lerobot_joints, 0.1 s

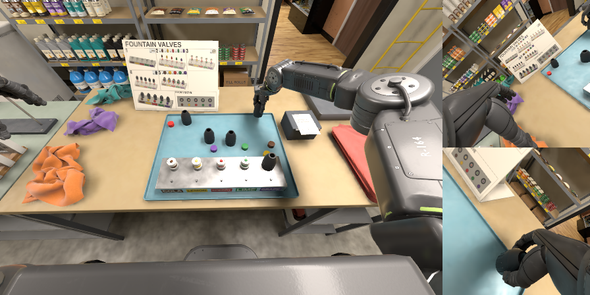R joints 95 26 -114 57 97 -49 21, 683 -185 74, -18 -4 -98, 96 20 -18, 38, tips 13 15 104, 20 65 105, 5 65 105, -8 34 53, -17 33 48. L joints 46 114 -24 123 103 -65 24, 382 402 307, 0 0 -100, -100 0 0, 81, tips 13 10 103, 18 -89 104, 3 -89 105, -11 -90 102, -24 -88 86. Torso joints 665. Base. Head -1 53. Camera 128 -1 527, 60 -2 -80, -2 -100 0
{"right_j1.pos": 94.9, "right_j2.pos": 25.6, "right_j3.pos": -114.4, "right_j4.pos": 56.9, "right_j5.pos": 96.5, "right_j6.pos": -48.6, "right_j7.pos": 21.3, "right_grip.pos": 47, "right_thumb_x.pos": 13.0, "right_thumb_y.pos": 14.9, "right_thumb_z.pos": 104.2, "right_index_x.pos": 19.6, "right_index_y.pos": 65.2, "right_index_z.pos": 105.0, "right_middle_x.pos": 5.0, "right_middle_y.pos": 65.3, "right_middle_z.pos": 105.0, "right_ring_x.pos": -8.4, "right_ring_y.pos": 33.9, "right_ring_z.pos": 52.6, "right_little_x.pos": -17.5, "right_little_y.pos": 33.0, "right_little_z.pos": 47.5, "left_j1.pos": 45.5, "left_j2.pos": 113.9, "left_j3.pos": -24.3, "left_j4.pos": 123.5, "left_j5.pos": 103.0, "left_j6.pos": -65.2, "left_j7.pos": 23.8, "left_grip.pos": 100, "left_thumb_x.pos": 12.6, "left_thumb_y.pos": 10.3, "left_thumb_z.pos": 103.3, "left_index_x.pos": 17.8, "left_index_y.pos": -89.0, "left_index_z.pos": 104.3, "left_middle_x.pos": 3.4, "left_middle_y.pos": -89.5, "left_middle_z.pos": 105.3, "left_ring_x.pos": -10.6, "left_ring_y.pos": -90.1, "left_ring_z.pos": 102.1, "left_little_x.pos": -23.7, "left_little_y.pos": -87.9, "left_little_z.pos": 85.8, "t1.pos": 665.4, "forward.pos": 0.0, "left.pos": 0.0, "turn_left.pos": 0.0, "pan.pos": -1.4, "tilt.pos": 53.0}

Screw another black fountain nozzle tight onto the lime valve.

{"right_j1.pos": 100.4, "right_j2.pos": 28.9, "right_j3.pos": -111.2, "right_j4.pos": 61.9, "right_j5.pos": 100.9, "right_j6.pos": -54.0, "right_j7.pos": 10.7, "right_grip.pos": 28, "right_thumb_x.pos": 13.8, "right_thumb_y.pos": 29.1, "right_thumb_z.pos": 101.2, "right_index_x.pos": 19.6, "right_index_y.pos": 57.3, "right_index_z.pos": 104.0, "right_middle_x.pos": 5.0, "right_middle_y.pos": 56.4, "right_middle_z.pos": 103.1, "right_ring_x.pos": -8.4, "right_ring_y.pos": 33.9, "right_ring_z.pos": 51.0, "right_little_x.pos": -16.6, "right_little_y.pos": 32.7, "right_little_z.pos": 46.0, "left_j1.pos": 45.6, "left_j2.pos": 113.9, "left_j3.pos": -24.4, "left_j4.pos": 123.6, "left_j5.pos": 102.9, "left_j6.pos": -65.1, "left_j7.pos": 23.9, "left_grip.pos": 100, "left_thumb_x.pos": 12.6, "left_thumb_y.pos": 10.3, "left_thumb_z.pos": 103.3, "left_index_x.pos": 17.8, "left_index_y.pos": -89.0, "left_index_z.pos": 104.3, "left_middle_x.pos": 3.4, "left_middle_y.pos": -89.5, "left_middle_z.pos": 105.3, "left_ring_x.pos": -10.6, "left_ring_y.pos": -90.1, "left_ring_z.pos": 102.1, "left_little_x.pos": -23.7, "left_little_y.pos": -87.9, "left_little_z.pos": 85.8, "t1.pos": 665.9, "forward.pos": 0.0, "left.pos": 0.1, "turn_left.pos": 0.0, "pan.pos": -1.4, "tilt.pos": 53.0}
